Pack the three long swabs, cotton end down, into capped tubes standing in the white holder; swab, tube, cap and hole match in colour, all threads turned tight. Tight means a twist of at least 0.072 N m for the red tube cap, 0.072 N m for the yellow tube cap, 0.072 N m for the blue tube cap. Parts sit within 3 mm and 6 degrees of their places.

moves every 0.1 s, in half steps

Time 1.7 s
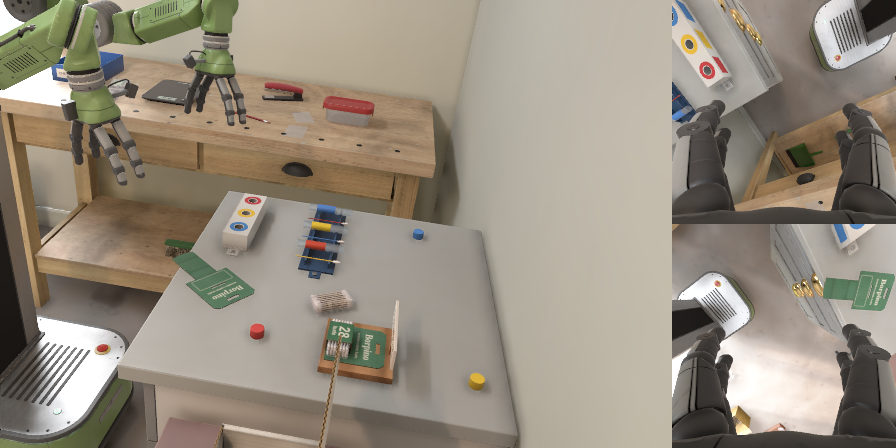C530 R406625504514599502577490436126t518426647i518574647m482574647r482426647e328593520 L441625586502599485421511560126t518574647i518426647m482426647r482574647e368586612

B502498500
B510491502
B522481504
B532473505
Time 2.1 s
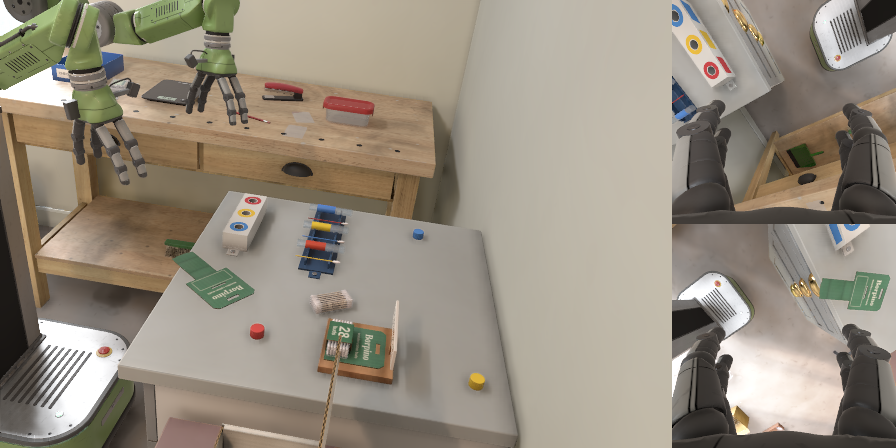C530 R408624502515599501577489437126t518426647i518574647m482574647r482426647e332593516 L443624584503599484421512560126t518574647i518426647m482426647r482574647e371586608

B535470505
B531473505
B520483503
hold
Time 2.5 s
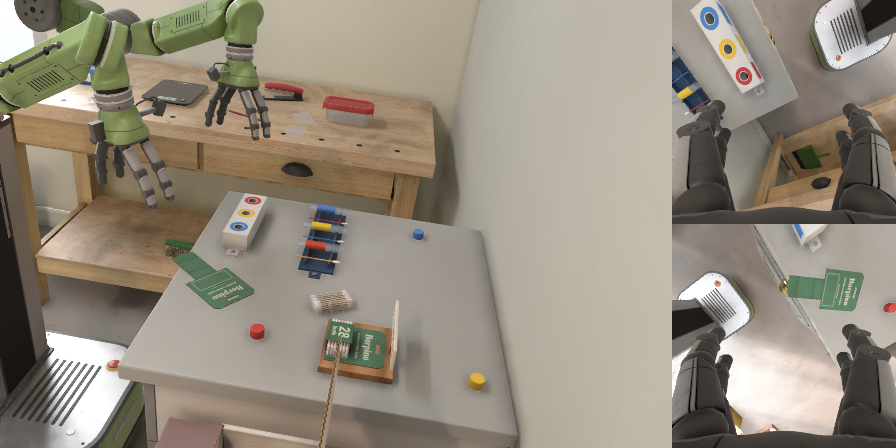C530 R424626487513599503578491438126t518426647i518574647m482574647r482426647e344593503 L458626569501599486420509559126t518574647i518426647m482426647r482574647e382586596

hold
hold
hold
hold
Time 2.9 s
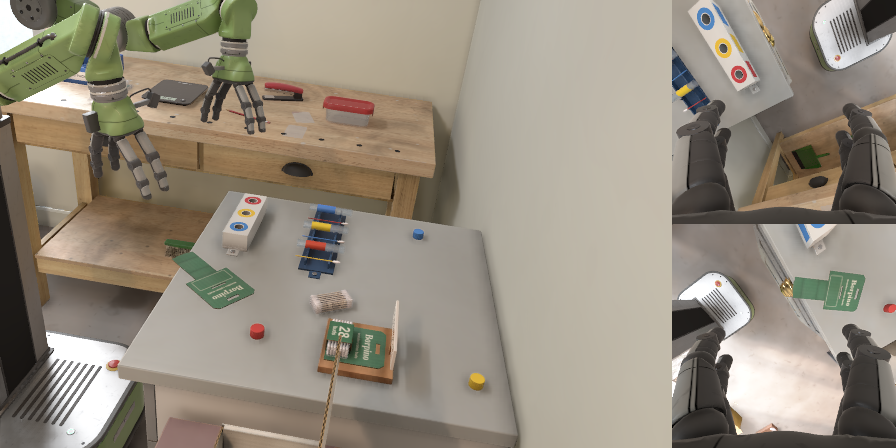C530 R420624491515599502578489438126t518426647i518574647m482574647r482426647e343593504 L453624574503599484420512559126t518574647i518426647m482426647r482574647e381586597

hold
hold
hold
hold
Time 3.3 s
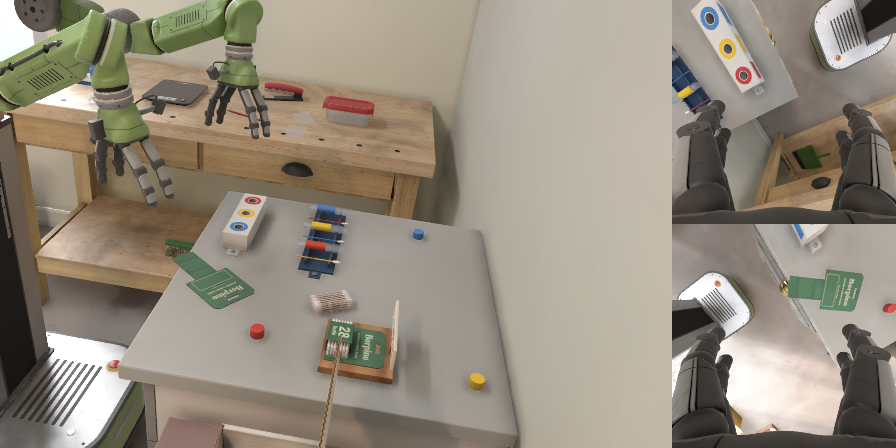C530 R423625488514599502578491438126t518426647i518574647m482574647r482426647e344593503 L456625571502599485420510559126t518574647i518426647m482426647r482574647e382586596

hold
R498496509498490499500t500504500i500496500m500496500r500504500 L495496515500498500500t500495500i500505500m500505500r500495500
R510502508494476499500t500510500i500490500m500490500r500510500e514506497 L505500523500494500500t500490500i500510500m500510500r500490500
R523506511488456501500t500512500i500489500m500489500r500511500e520502497 L513502538500488500500t500488500i500512500m500512500r500488500
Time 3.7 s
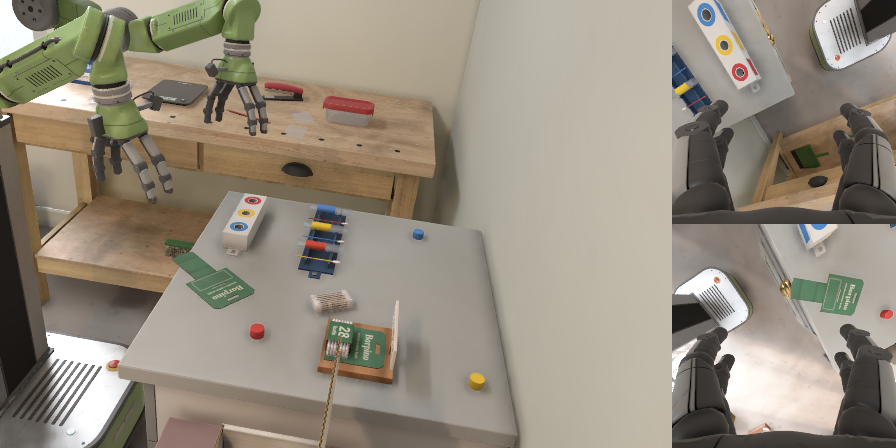C530 R422625490515599501583488445122t518431647i518569647m482569647r482431647e344594503 L455624575502599485419511557122t518569647i518431647m482431647r482569647e382587597

R532506513484438502500t500510500i500489500m500489500r500511500e522498499 L515502556500484500500t500490500i500511500m500511500r500489500
R538506520480420501500t500507500i500489500m500489500r500511500e527500500 L513498575500480500500t500493500i500511500m500511500r500489500
R540510523478408501500t500505500i500489500m500489500r500511500e529500501 L509500584500476500500t500495500i500511500m500511500r500489500
R542510523476402502500t500505500i500489500m500489500r500511500e531498501 L505498581500478500500t500495500i500511500m500511500r500489500
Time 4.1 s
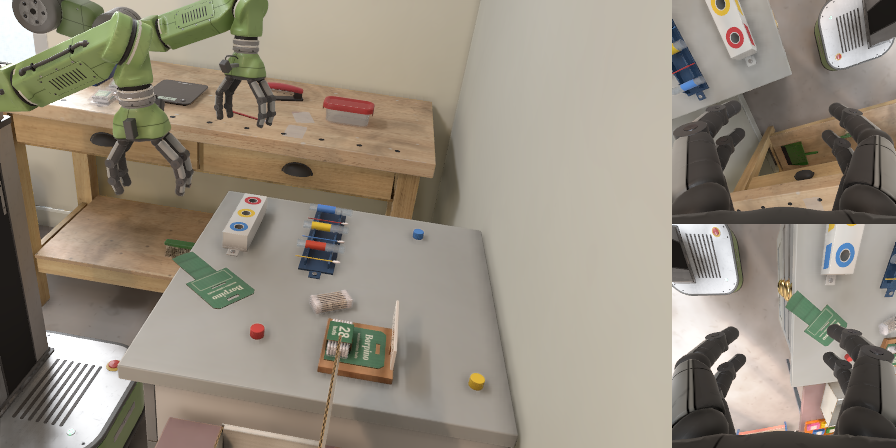C530 R431627494514599495599486499097t518442647i518555647m482555647r482445647e350593503 L459625589504599485411511545096t518557647i518445647m482445647r482554647e382587601

R546510520476402504500t500506500i500489500m500489500r500511500e535506502 L502498571502480500500t500494500i500511500m500511500r500489500e503496512
R549514515476402504500t500507500i500489500m500489500r500511500 L501498549502486500500t500493500i500511500m500511500r500489500
R554518512476402504500t500508500i500489500m500489500r500511500 L501498529500492500500t500492500i500511500m500511500r500489500
R556518510476402504500t500509500i500489500m500489500r500511500 L499498513500496500500t500491500i500512500m500512500r500488500
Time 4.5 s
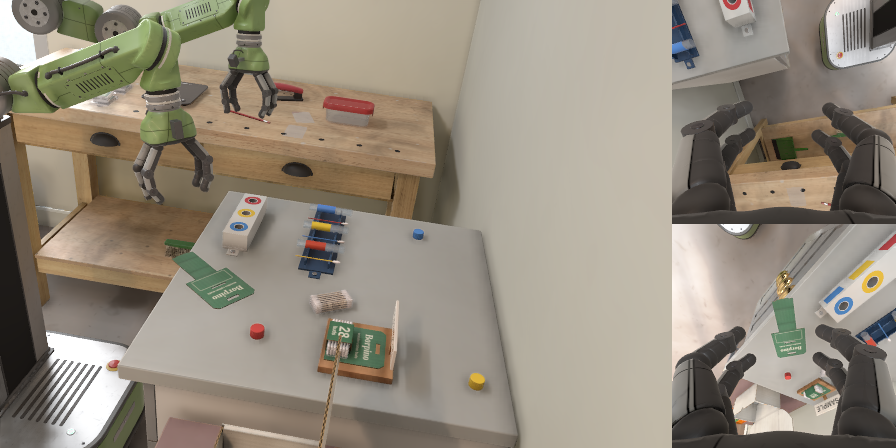C530 R440630497516598489580493560078t518449647i518543647m482543647r482457647e358594504 L459625600506599485407511535078t518551647i518457647m482457647r482543647e382586604

R558518509474402504500t500509500i500488500m500488500r500512500 Lt500491500i500512500m500512500r500488500
R559520507474402504500t500509500i500488500m500488500r500512500 Lt500491500i500512500m500512500r500488500
R561520506474402504500t500509500i500487500m500487500r500513500 Lt500490500i500512500m500512500r500487500
R565520505472404504500t500512500i500494500m500494500r500506500 Lt500488500i500506500m500506500r500494500
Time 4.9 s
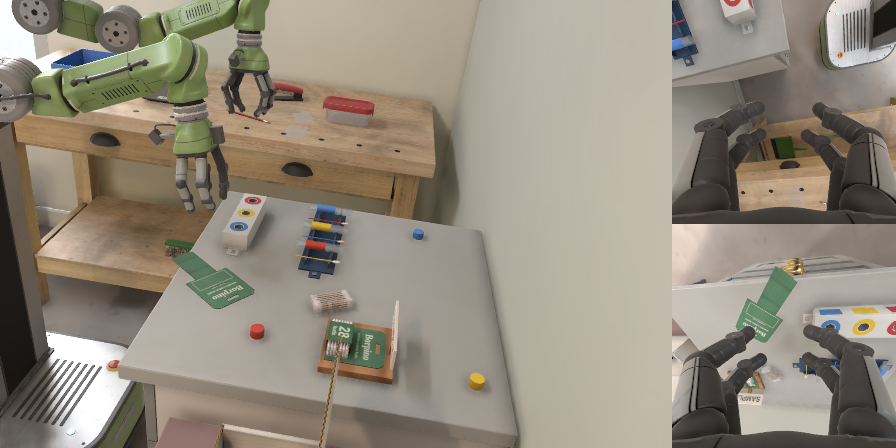C530 R453634499522596485519511598053t518460647i518530647m482530647r482470647e366593505 L459625601506599485407511534053t518539647i518471647m482471647r482529647e382586604

R567520507470404505500t500512499i500494499m500494499r500506499e540490505 Lt500488500i500506500m500506500r500494500
R569520506470404505500t500513499e540488505 Lt500487500i500504500m500504500
R569520506470404505500t500508498i500485496m500485496r500515496e542490504 Lt500492498i500515496m500515496r500485496
R567520507468404505500t500501500i500499500m500499500r500501500e542492504 Lt500498500i500502500m500502500r500498500
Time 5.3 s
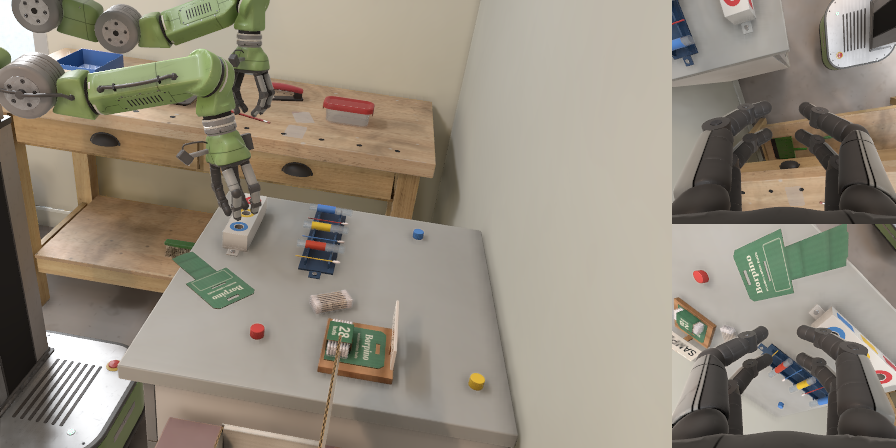C530 R471639500529594482444532576028t518477646i518520646m482520646r482480646e376590506 L459625601506599485407511534026t518523647i518480646m482480646r482520646e382586604

R568518509466404504500t500501500i500498500m500498500r500502500 Lt500498500
R566518509466404504500t500501501i500506502m500506502r500494502
R564518510466406502500
R560518513464406502500
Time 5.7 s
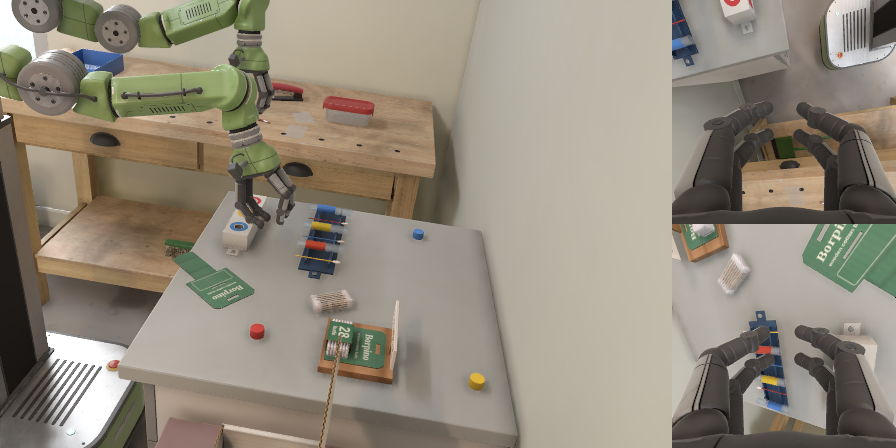C530 R486643503538591483409540512027t518478646i518521647m482521647r482479647e385589507 L459625601506599486407511534025t518521647i518480647m482480647r482520647e382586604

R557518513461406501500
R551516515459406501500
R542514515459408499500
R535514517456410498500
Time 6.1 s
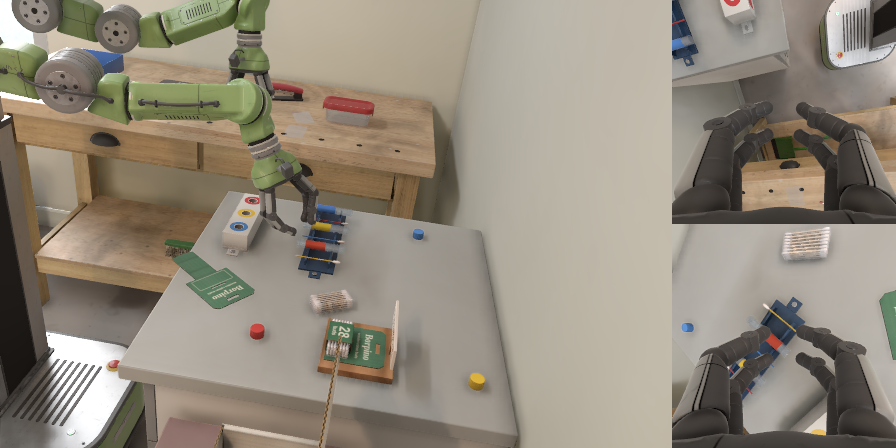C530 R498647506547587486426531441028t518478647i518522647m482522647r482478647e391587508 L459625601506599485407511534025t518521647i518480647m482480647r482520647e382586604

R528514516456412498500
R518512514458420497500e504498499
R511508512464432496500e500496498 Le502500500
R504508507475452498500
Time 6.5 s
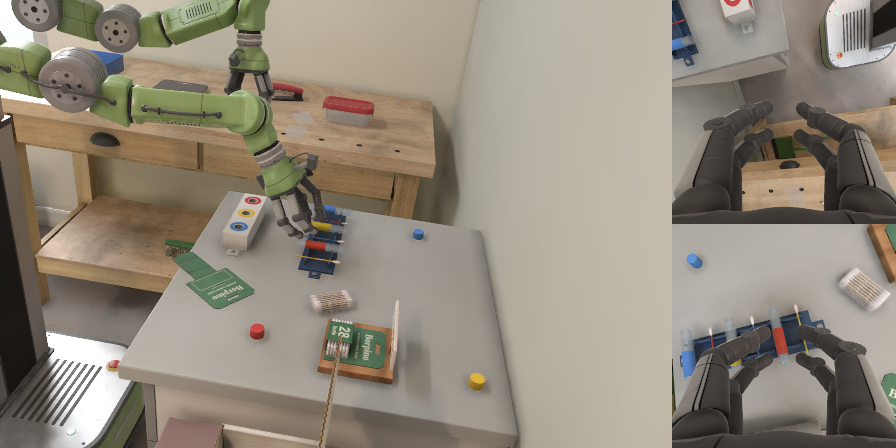C530 R503650510555583490473507404028t518478647i518522647m482522647r482478647e392587509 L459625601506599485407511534025t518521647i518480647m482480647r482520647e382586604

R501504504485472497500
R498500500493486497500
hold
R498498499500498500500
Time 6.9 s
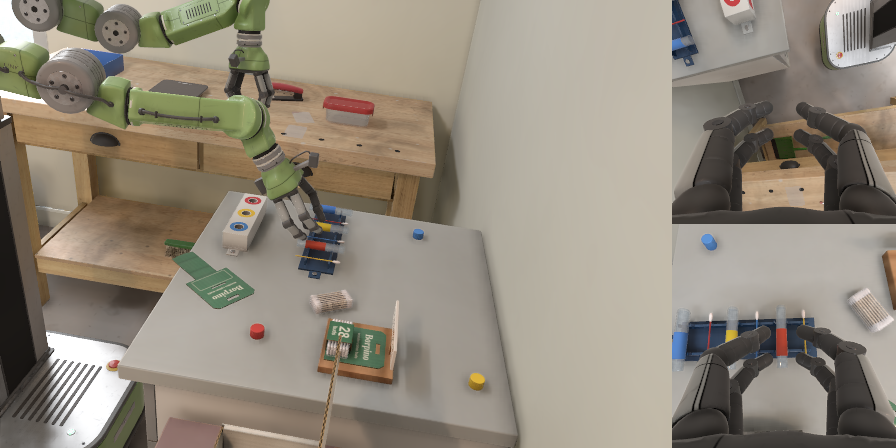C530 R503650510557582492487500401028t518478647i518522647m482522647r482478647e391587508 L459625601506599485407511534025t518521647i518480647m482480647r482520647e382586604

R498500499
hold
hold
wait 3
R496496499 L498498499
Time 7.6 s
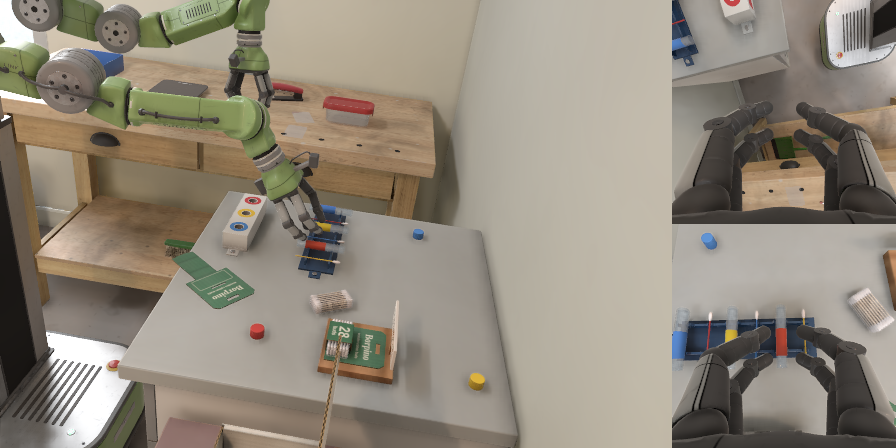C530 R503651510557582492487500401028t518478647i518522647m482522647r482478647e391587508 L459625601506599485407511534025t518521647i518480647m482480647r482520647e382586604

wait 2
R498498499
L498498499
hold
R496502501
R496506501500502500500
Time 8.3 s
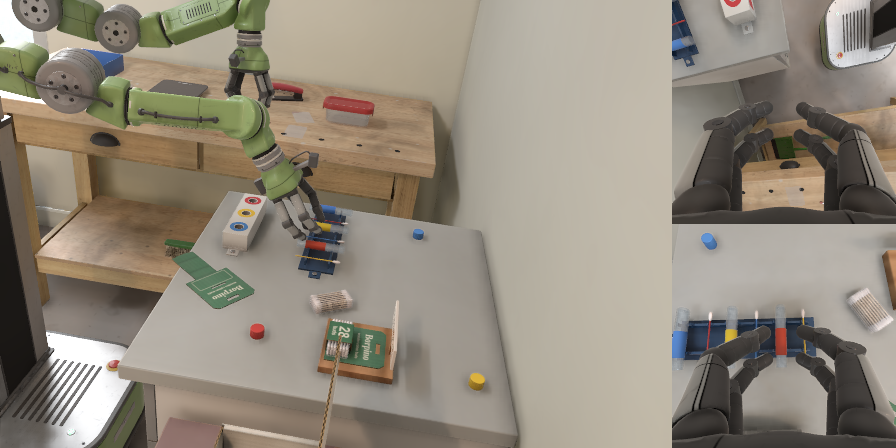C530 R503651510557582492487500401028t518478647i518522647m482522647r482478647e391587508 L459625601506599485407511534025t518521647i518480647m482480647r482520647e382586604

R495512503
R495518505500502500500
R495524505
R497526503502502500500
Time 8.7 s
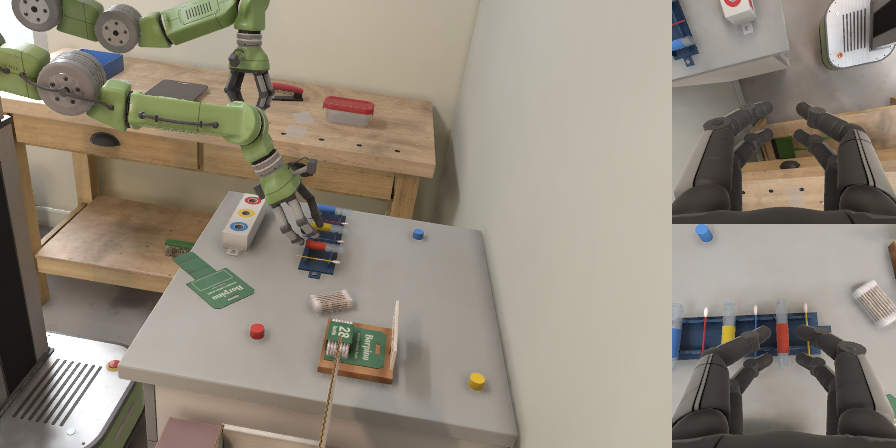C530 R503655511557582491486499401028t518478647i518522647m482522647r482478647e391589509 L459625601506599485407511534025t518521647i518480647m482480647r482520647e382586604

R496524501
R498520500500500500500
R496514501 L496498499
R498508499
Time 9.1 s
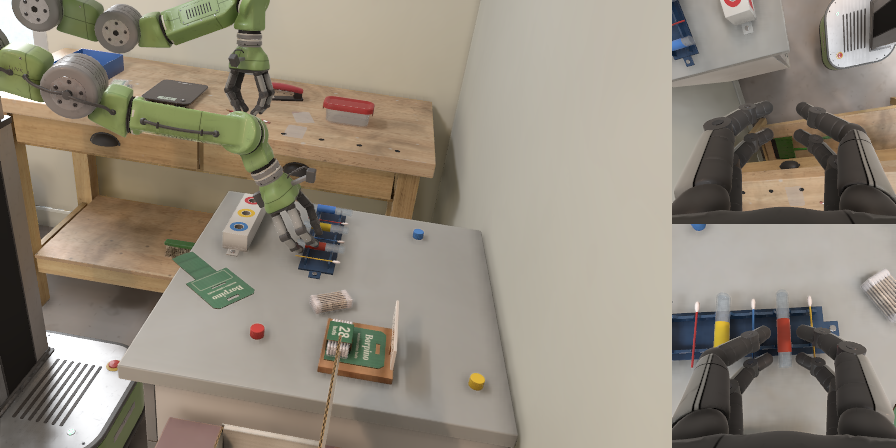C530 R503659512557582492485500401028t518478647i518522647m482522647r482478647e392590509 L459625601506599485407511534025t518521647i518480647m482480647r482520647e382586604

hold
R498500499
hold
Rt500505500i500494500m500494500r500505500
hold
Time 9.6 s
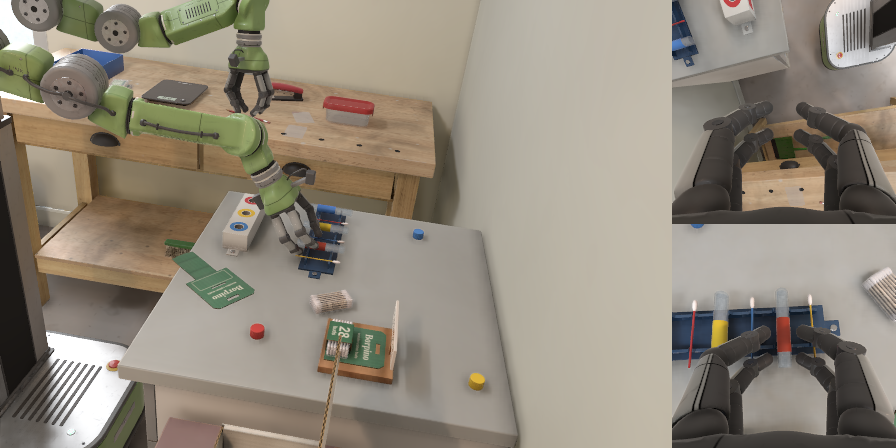C530 R502660512557582492485500401026t518479647i518521647m482521647r482479647e392590509 L459625601506599485407511534025t518521647i518480647m482480647r482520647e382586604

Rt500505500r500506500
Rt500505500i500494500m500494500r500506500
Rt500505500i500494500m500494500r500506500
Rt500505500i500494500m500494500r500506500
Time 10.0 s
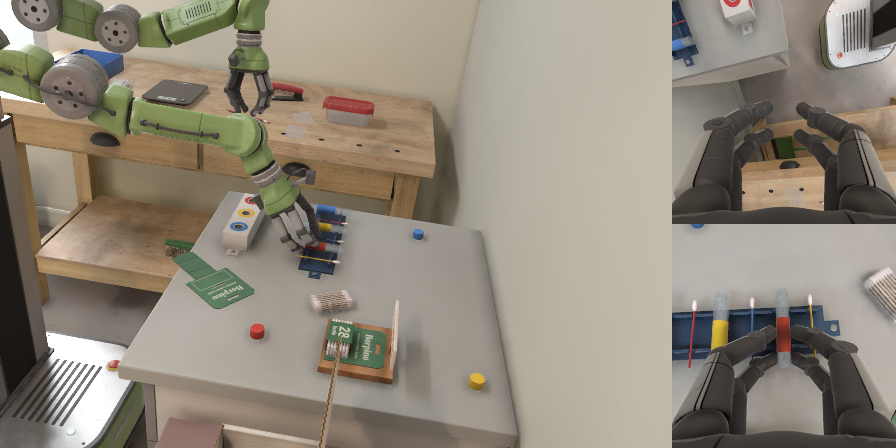C530 R503660512557582492485500401014t518485647i518515647m482515647r482485647e392590509 L459625601506599485407511534025t518521647i518480647m482480647r482520647e382586604

Rt500505500i500494500m500499500r500501500
Rt500505500i500494500r500501499
Rt500505500i500494500m500499499
Rt500505500m500499499
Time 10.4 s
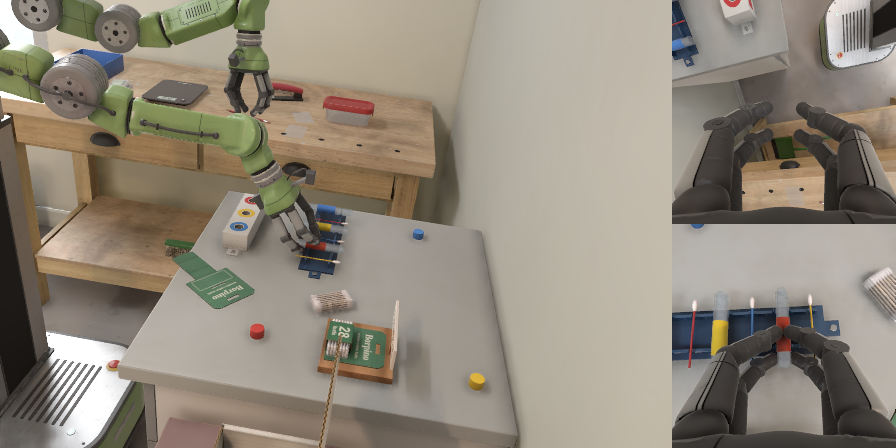C530 R503660512557582492485500401000t518491647i518508647m482514648r482486647e392590509 L459625601506599485407511534025t518521647i518480647m482480647r482520647e382586604

Rt500501499i500496498m500494498r500505498
Rt500504497i500492495m500489496r500510496
Rt500503498i500493496m500490497r500509497
Rt500505498i500492496m500490496r500510497
